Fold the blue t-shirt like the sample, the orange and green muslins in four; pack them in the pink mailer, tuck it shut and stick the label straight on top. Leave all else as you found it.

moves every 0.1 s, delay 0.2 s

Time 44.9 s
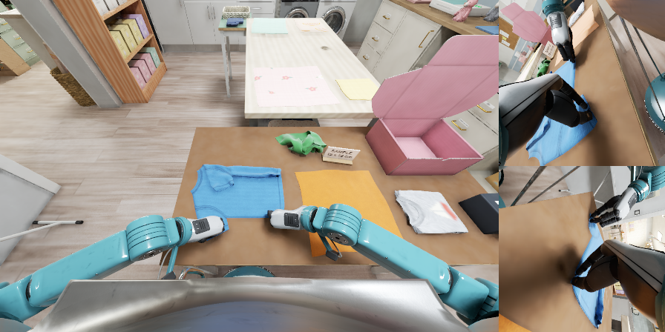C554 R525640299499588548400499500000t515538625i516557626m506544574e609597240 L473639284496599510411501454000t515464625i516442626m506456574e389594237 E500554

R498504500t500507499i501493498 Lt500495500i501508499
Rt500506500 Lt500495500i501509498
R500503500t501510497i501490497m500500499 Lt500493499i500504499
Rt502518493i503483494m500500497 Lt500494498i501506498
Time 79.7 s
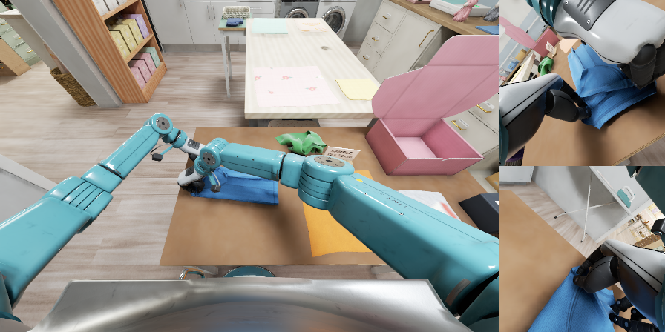C554 R452638321501600500400501500000t515540622i517554623m507545563e539576295 L455638349500600500400500499000t515460625i516445626m507455563e410584285 E500554

R496483500 L496484500
R494483500 L493484500
R493483499 L492484500
R493485499 L493485500
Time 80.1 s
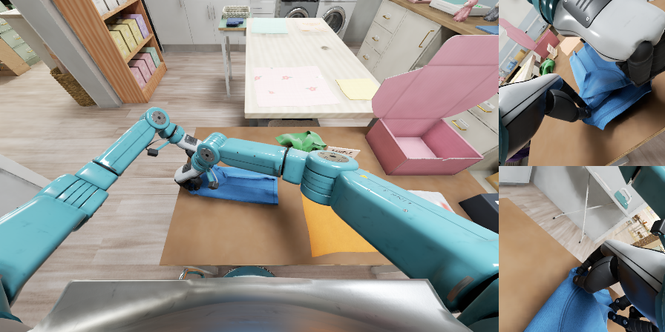C554 R450631321500600500400500500000t515540622i517554623m507545563e540573297 L453632349499600500400499500000t515460625i516445626m507455563e408582285 E500554

R494488499 L493487499
R495491499e497492503 L494490499
R496493499e498491504 L496493500
hold
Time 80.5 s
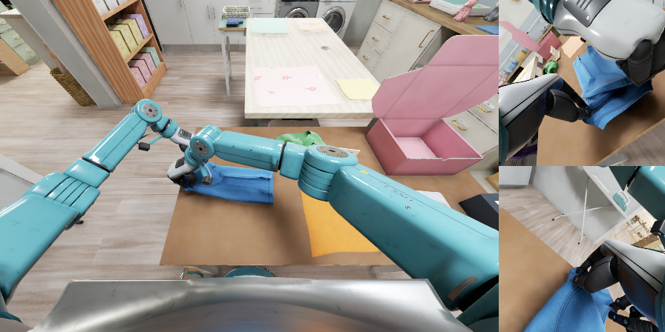C554 R448626321500600500400500500000t515540622i517554623m507545563e538570298 L450626348499600500400499500000t515460625i516445626m507455563e406580285 E500554

hold
R500500500
hold
hold
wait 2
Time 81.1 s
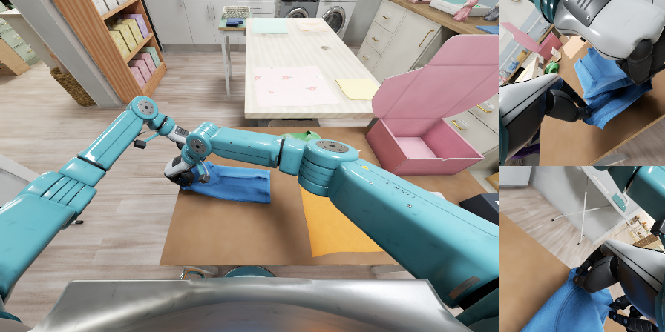C554 R447625320500600500400500500000t515540622i517554623m507545563e538569298 L450625348499600499400499500000t515459625i516445626m507455563e405580285 E500554

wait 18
R498497500 L498497500
R496494500 L496493500
R494489500 L494489500
R493486500 L493486499
R491483500 L491483499
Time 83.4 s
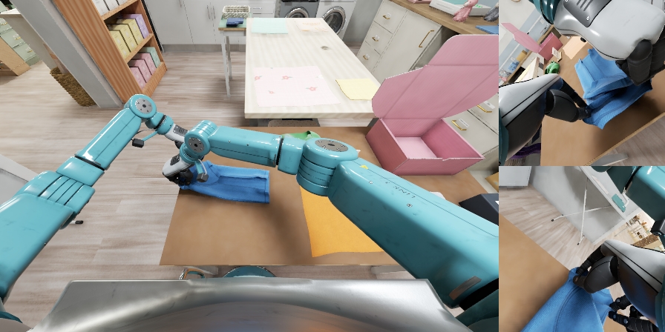C554 R446622320500600500400500500000t515540622i517554623m507545563e537567298 L448623348499600499400499500000t515459625i516445626m507455563e404579285 E500554

R489481499e491484502 L490481499
R488480499e490480503 L489480500
R489480500e490482502 L489480500
R489480500 L489480500500499500500
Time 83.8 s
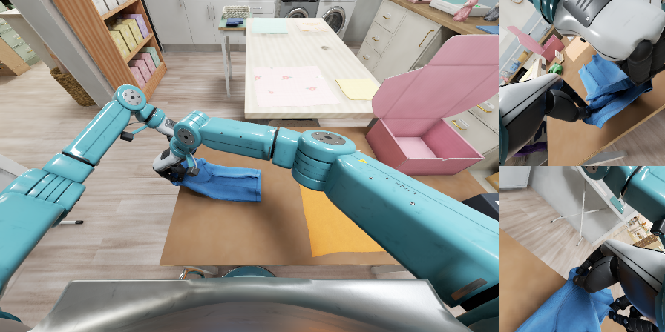C554 R441615320500600500400500500000t515540622i517554623m507545563e533561299 L444615348499600500400499500000t515459625i516445626m507455563e401576285 E500554

R489480500 L490480499
R490482499 L491482499
R491484499 L491484500
R494488500 L493488500500500499500
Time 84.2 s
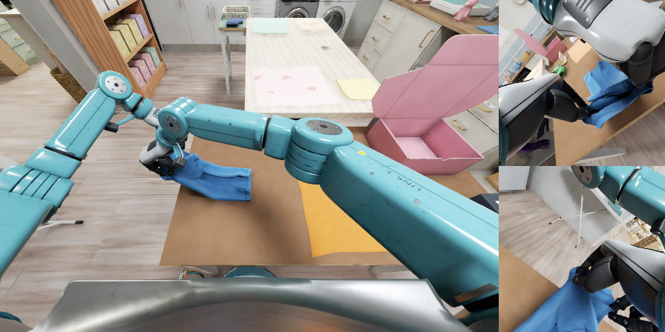C554 R437606320500600500400500500000t515540622i517554623m507545563e528556299 L439606348499600500400499499000t515459625i516445626m507455563e398573285 E500554

R496492500501500500500e496491500 L496492500
R497496500 L498496500
hold
hold
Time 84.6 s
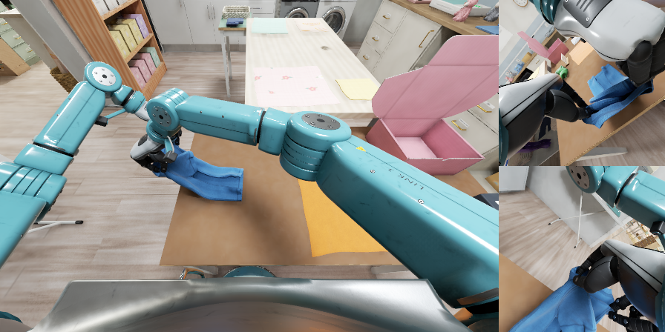C554 R435603320500600501400500500000t515540622i517554623m507545563e526553298 L438603348500600500400500499000t515459625i516445626m507455563e397571285 E500554

hold
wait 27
R500495500 L500495500
R501490500 L500490500
R501485500e502488503 L500485499
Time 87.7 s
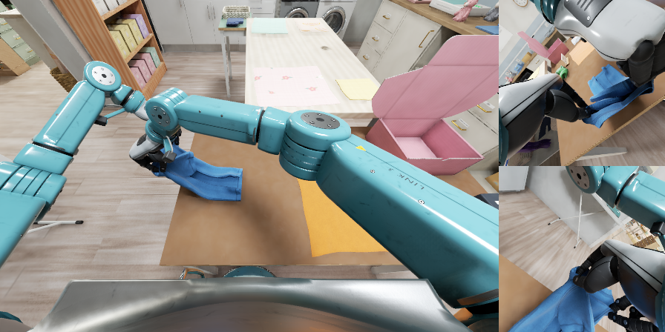C554 R435602320500600501400500500000t515540622i517554623m507545563e526553298 L438602348500600500400500499000t514459625i516445626m507455563e397571285 E500554

R501482499499500500500e502483504 L501482499
R501483499e503486503 L501484499
R502489499e504492503 L502489499501500501500
R504498499500500501500 L503498499
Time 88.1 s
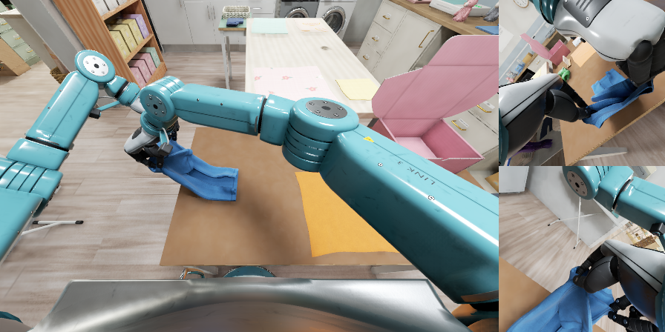C554 R435595320500600500400500500000t515540622i517554623m507545563e527547300 L438595347500600500400500499000t514459625i516445626m507455563e397568286 E500554

R505507499500500502500 L504508499500501501500
R507515499500499502500 L505517499499501502500
R508520499500500503500 L506522499500500504500
R509522498499500504500 L508524499500500504500
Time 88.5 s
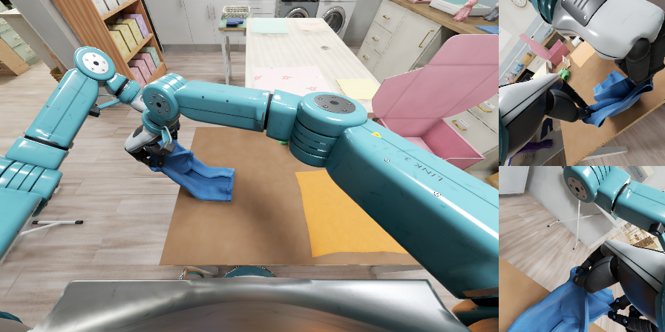C554 R437597319498600500400498500000t515540622i517554623m507545563e531549301 L440598347498600500400498500000t514459625i516445626m507455563e397569286 E500554

R511522499499500505500 L509524498500500504500
R512520499500500505500 L509521499500500505500
R513517499500500506500 L510517499500500506500
R515513498500500507500 L512513499500500507500
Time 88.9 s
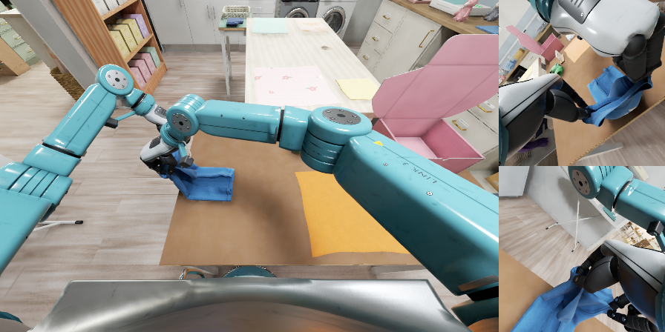C554 R441606319491600500400491500000t515540622i517554623m507545563e539556303 L443608346491600500400491500000t514459625i516445626m507455563e399573286 E500554

R517511499500500508500 L514511499501500508500
R519510499500500509500 L516509499501500509500
R520509499500500509500 L518508499500500509500
R520508499500500509500 L518507499500500509500
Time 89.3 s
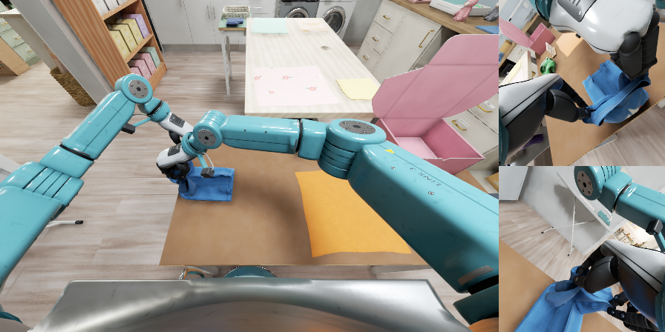C554 R448611318480598500402480500000t515540622i517554623m507545563e551563304 L448612346480598501402480500000t514459625i516445626m507455563e403574288 E500554

R518506499500500509500 L516505499500500509500
R514504499499500507500 L512502499500500507500
R510503500499500505500 L509501499500500505500
R505501500 L505501500
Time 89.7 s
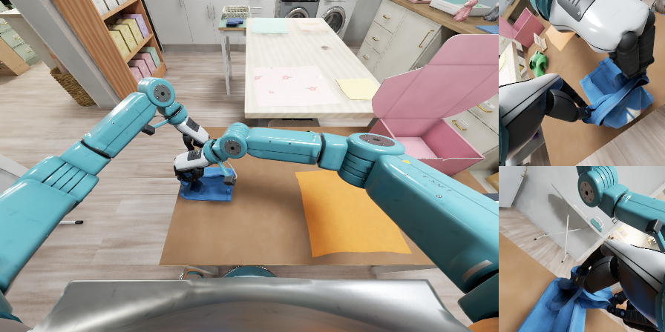C554 R455614318467594500406467500000t515540622i516554623m507545563e562570302 L454615346467594500406467500000t514459625i516445626m507455563e409574291 E500554

R502500500500499501500 L502500500500500501500
R500500500
R500501500500500500500
hold
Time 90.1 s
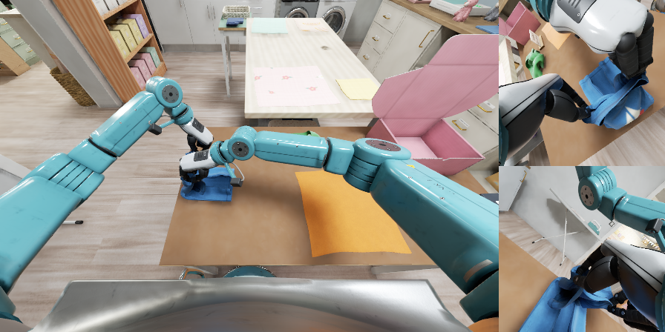C554 R456614318466594499406466499000t515540622i516554623m507545563e564571301 L455615346465594500406465500000t514459625i516445626m507455563e410574292 E500554

hold
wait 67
R502501500500500501500 L502501500500500501500
R505503500500500502500 L505503500500500502500
R509505500500500503500 L508505500500500504500
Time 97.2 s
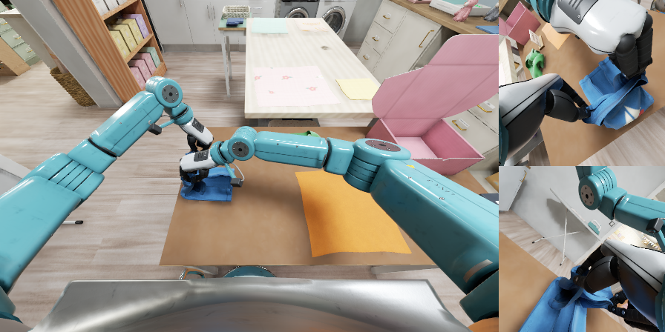C554 R456614318465594499406465500000t515540622i516554623m507545563e564572301 L456615346465594500406465500000t514459625i516445626m507455563e410574292 E500554

R511507499500500504500 L510506500500500505500
R513508499501500506500 L512508500500499506500
R514510499501500506500 L513510499500499507500
R514512499500500506500 L513510499500500507500
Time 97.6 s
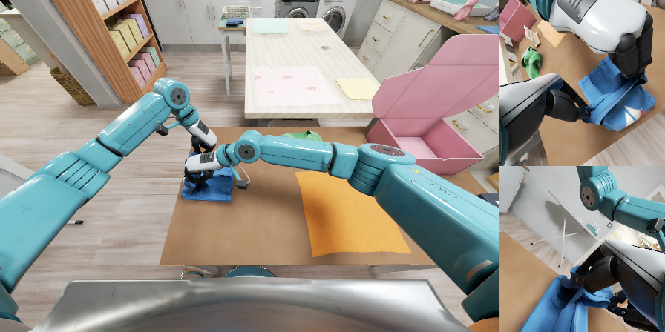C554 R460617317460591500409460499000t515540622i516554623m507545563e570576298 L459617346459591500409459499000t514459625i516445626m507455563e415574294 E500554

R513512499499500506500 L512511499500501507500
R512512499500500506500 L511512499500500506500
R511513500500500506500 L510512500500500506500
R510514500500500506500 L510513500500500506500
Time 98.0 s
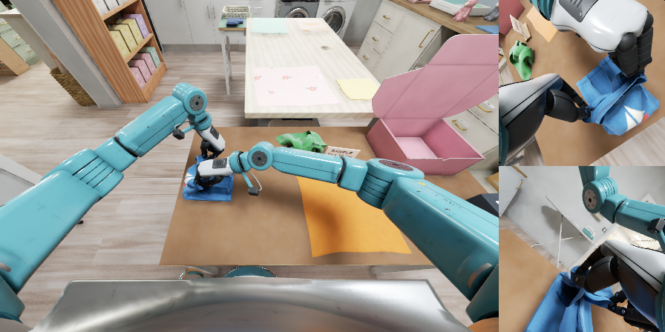C554 R466621317452588500412452500000t515540622i516554623m507545563e576583293 L464622345450587500413450499000t514459625i516445626m507455563e421575296 E500554

R510515500500500505500 L509513500500500506500
R509514499500500505500 L508513499500500505500
R507512499500500504500 L506512499500500504500
R505510500500500503500 L504510499500500503500
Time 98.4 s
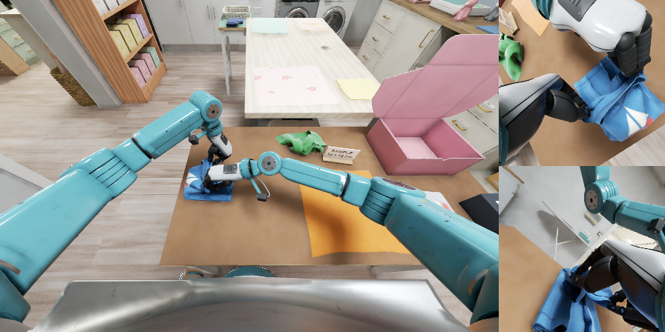C554 R469626317446584500416446499000t515540622i516554623m507545563e578590286 L467627345443582500418443500000t514459625i516445626m507455563e427576297 E500554

R503507500500500502500 L504507500500500502500
hold
R500501500
L500500500
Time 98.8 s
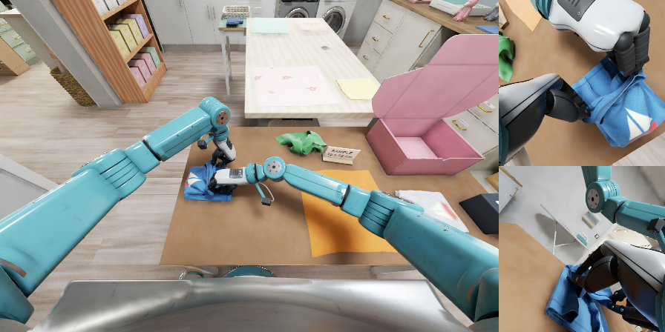C554 R471630317442582500418442500000t515540622i516554623m507545563e578594282 L469630345440580499420440500000t514459625i516445626m507455563e430576297 E500554

hold
hold
R501501500500500501500 L501501500500500501500
R502502500 L502503500500500502500
R502503500500500501500 L503503500500500502500
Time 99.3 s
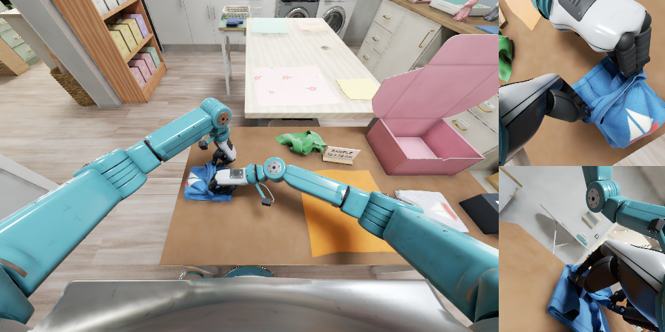C554 R471630317442582500418442499000t515540622i516554623m507545563e578594282 L469630345440580499420440500000t514459625i516445626m507455563e430576297 E500554

R502503500500500501500 L502503500500500502500
R502503500500500501500 L501503500
R502503500500500501500 L502503500501501501500
L502502500501501501500
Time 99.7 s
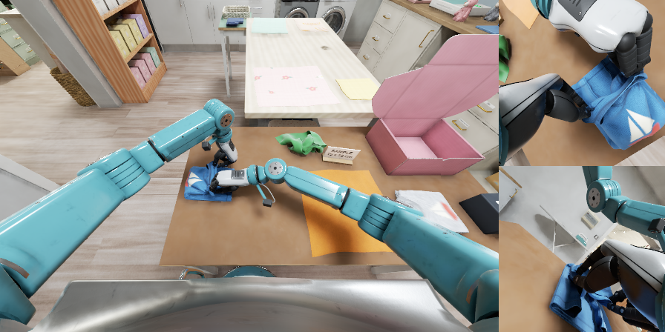C554 R472631317441581500419441499000t515540622i516554623m507545563e578595281 L470632345438578499422438500000t514459625i516445626m507455563e432576298 E500554

L501501500500500501500
hold
hold
Rt502512496
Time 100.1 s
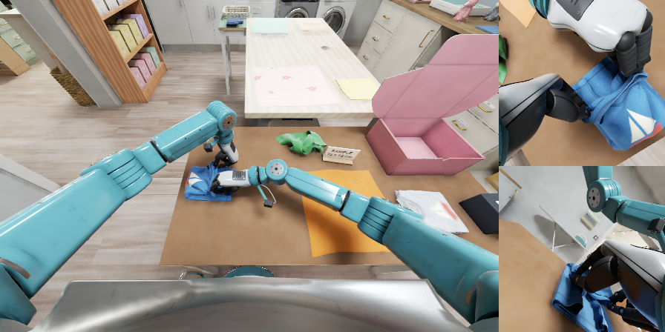C554 R472632317440580500420440499000t515540622i516554623m507545563e578596280 L470632345437577500423437500000t514459625i516445626m507455563e433576298 E500554

Rt501507498i501493498m499500502 Lt502487494i502514494m500500502
Rt501496501i500503501m499500504 Lt501500498i500502498m500502506
Rt500489502i499510502m500497508 Lt501510499i499493499m500503508
Rt500488502i498512502m500499509 Lt501511500i499491499m500501508
Ri499509501 Lt501511501i499490500
Ri499503500 Lt500505501i499495501m500499503
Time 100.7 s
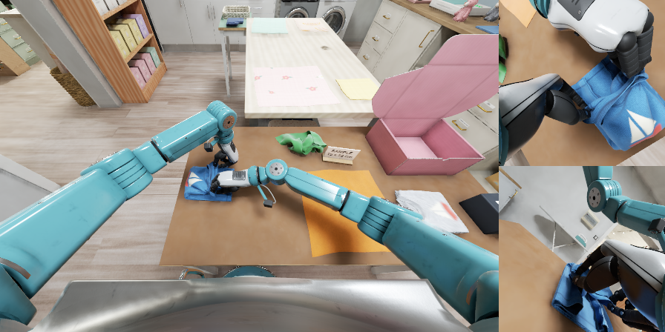C554 R472632317440580500420440499005t515532624i516562625m507543570e578596280 L470632345437577500423437500002t515466624i516441625m507457570e433576298 E500554

Rt500499500m500500502 Lt500501500i500499500m500500502
Li500501500
hold
hold
hold
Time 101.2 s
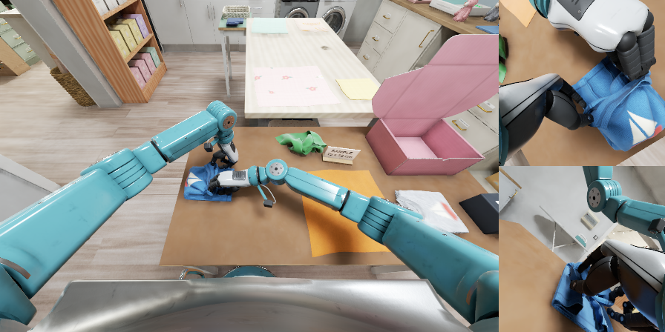C554 R472632317440580500420440499011t515528625i515565625m506543574e578596280 L470632345437577500423437500008t515470624i515436625m507457574e433576298 E500554

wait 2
R502500500500500499500 L501500500500500498500
R504501500500500497500 L503500500500500495500
R506501500500500494500 L506500500500500492500
R508501500499500492500 L507500500500500490500e492501498
R511501500500501490500e511481515 L509501499500500489500
R512501500500500489500e511478516 L510501499500500488500
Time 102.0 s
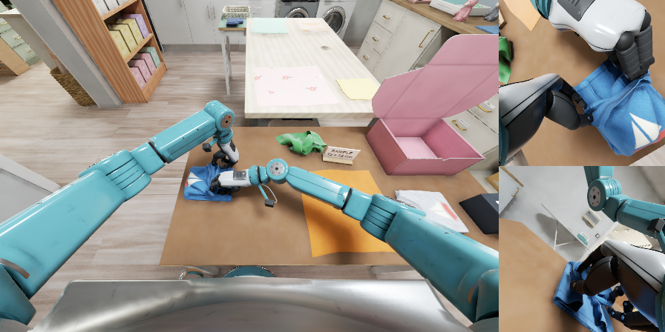C554 R474632317445584500416445499011t515528625i515565625m506543574e580592283 L472632345443582500418443500008t515470624i515436625m507457574e431577297 E500554

R512501500500500489500e509479516 L512500500500500487500
R512500500500500489500e507480514 L512499501500500487500
R513499500500500489500e506480513 L512500500500500488500
R512498500500500489500 L513500499500500488500
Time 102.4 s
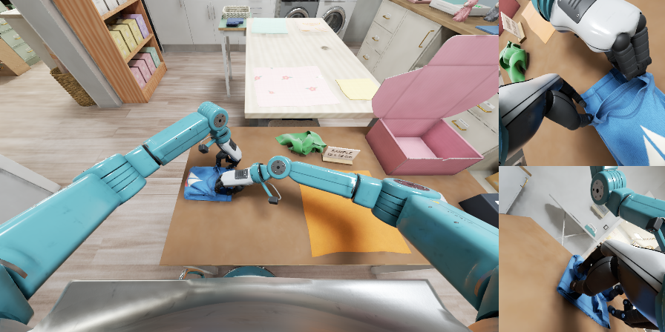C554 R481633317461592500408461500011t515528625i515565625m506543574e584584289 L478633345461592500408461500009t515470624i515437625m507457574e428579295 E500554

R512499500499500489500 L514499500500500489500
R512499500499500489500 L514499500500500489500
R512499501500500489500 L513498500500500490500
R511498500500500490500 L512498500500500490500
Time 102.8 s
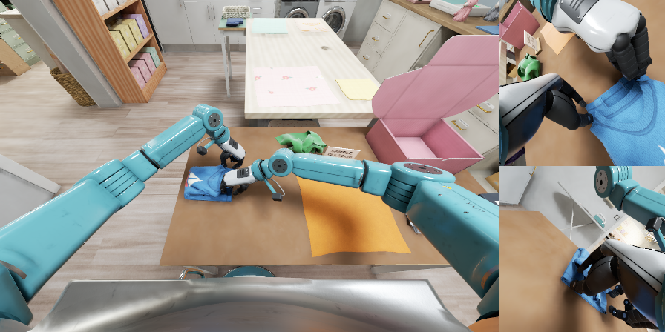C554 R486633317476597500403476500011t515528625i515565625m506543574e586577294 L484633345477597500403477500009t515470624i515437625m507457574e428582293 E500554

R510495500500500490500 L510496500500500490500
R510493500500500490500 L508494500500500490500
R507491500500499491500 L506491500500500491500
R506490500500499493500 L505490500500500492500
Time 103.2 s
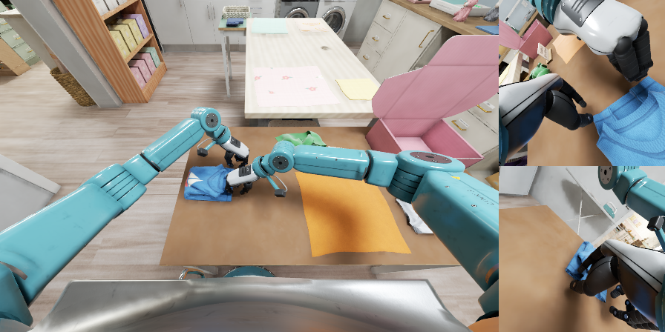C554 R491632317489599500401489501011t515528625i515565625m506543574e586571296 L489632345489599500401489500009t515470624i515437625m507457574e427584292 E500554

R504491499500500494500 L503492500500500494500
R503494500500500496500 L502494500500500496500
R501497500
hold
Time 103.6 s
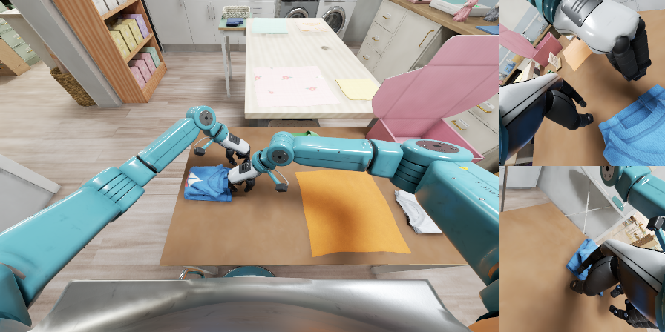C554 R494628317499600500400499500011t515528625i515565625m506543574e586567299 L491628345499600500400499500009t515470624i515437625m507457574e426585291 E500554

hold
hold
B499497500
B498487499
B498475499
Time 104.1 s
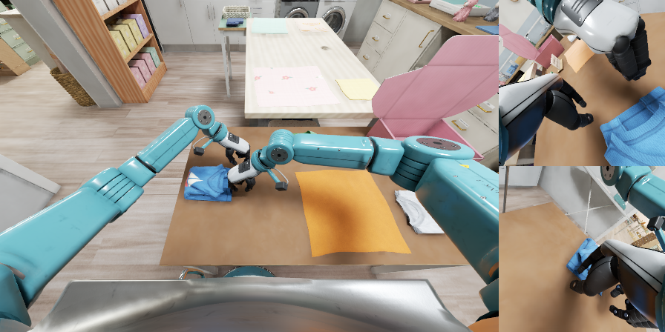C554 R494628317499600500400499500011t515528625i515565625m506543574e586567299 L491628345500600500400500500009t515470624i515437625m507457574e427585291 E500554

R503500500 B497462499
B496452498
B495445498
B494441498
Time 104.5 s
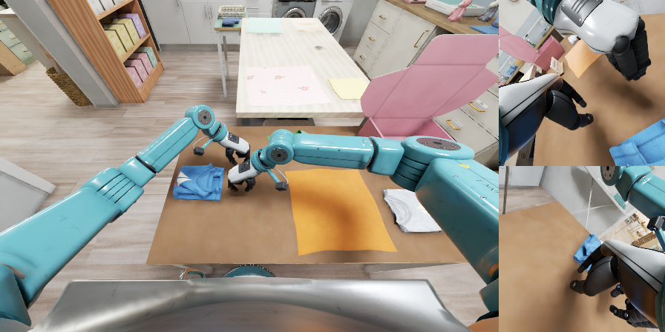C554 R494628317500600500400500500011t515528625i515565625m506543574e586567298 L491628345501600500400501500009t515470624i515437625m507457574e427585291 E500554

B494439498
B495441498
B495446498
B496453498
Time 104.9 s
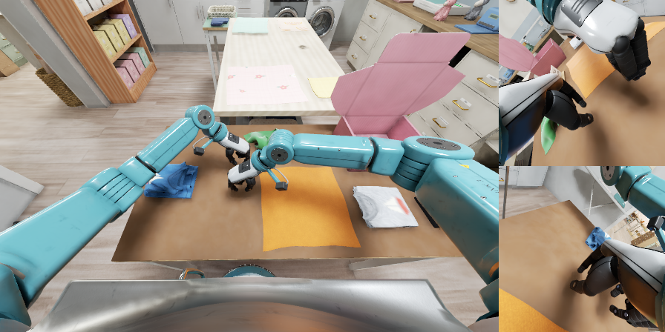C554 R494628317499600500400499500011t515528625i515565625m506543574e585567299 L491628345500600500400500500009t515470624i515437625m507457574e426585291 E500554

B497463499
B498474499
B499487499
hold
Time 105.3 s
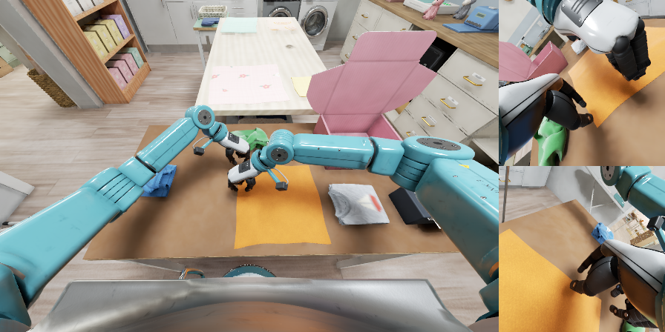C554 R494628317499600500400499500011t515528625i515565625m506543574e585567299 L491628345500600500400500500009t515470624i515437625m507457574e426585291 E500554

hold
hold
hold
hold
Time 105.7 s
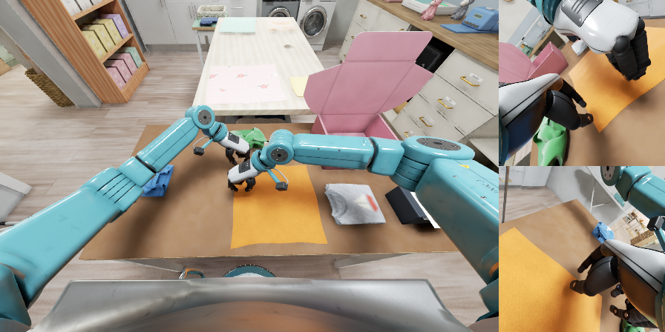C554 R494628317499600500400499500011t515528625i515565625m506543574e586567299 L491628345500600500400500500009t515470624i515437625m507457574e426585291 E500554

hold
hold
hold
R499500500 L499500500 B500499500
R497500501 L497500501 B500497500
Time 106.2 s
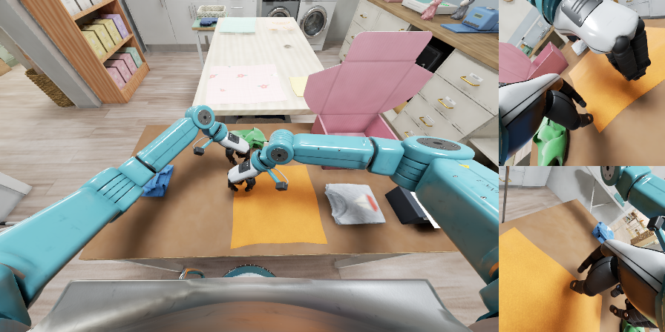C554 R494628317499600500400499500011t515528625i515565625m506543574e586567299 L491628345500600500400500500009t515470624i515437625m507457574e426585291 E500554

R495500501 L495500501 B499496500
R495500501 L495500501 B499495500
R494500501 L493500501 B499493500
R492500501 L492500502 B499492500
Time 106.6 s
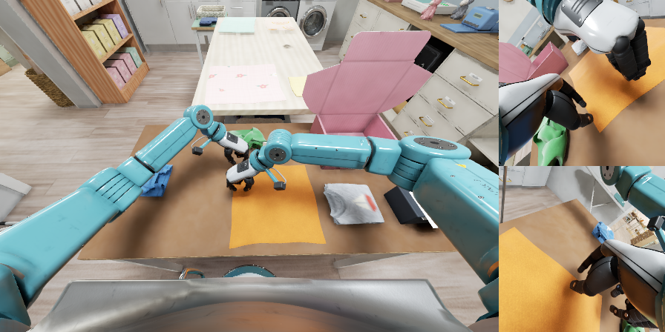C554 R492628317499600500400499500011t515528625i515565625m506543574e584567299 L490628345500600500400500500009t515470624i515437625m507457574e425585291 E500554

R491500502 L492500502 B498491500
R490500502 L490500501 B498490501
R489500501 L489500501 B498489501
R488500502 L488500502 B498488500
